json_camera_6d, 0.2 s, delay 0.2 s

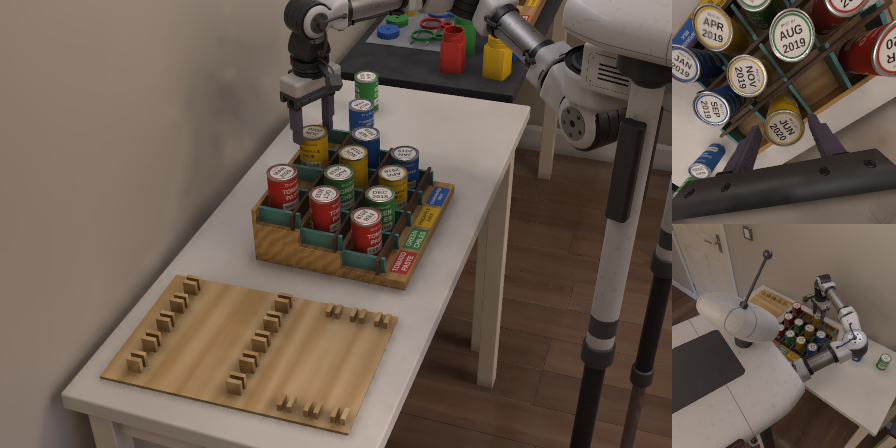R -43 -174 1799, 3 82 57, -72 41 -56, 64. Base. Camera 1056, -3 -82 -57
{"arm": {"position": [-0.043, -0.174, 1.799], "rotation": [0.697, 0.393, -0.599, -0.716, 0.415, -0.561], "gripper": 0.064}, "base": [0.000, 0.000, 0.000]}

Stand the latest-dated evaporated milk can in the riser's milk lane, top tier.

{"arm": {"position": [-0.028, -0.252, 1.800], "rotation": [0.698, 0.393, -0.599, -0.716, 0.416, -0.561], "gripper": 0.064}, "base": [0.000, 0.000, 0.000]}
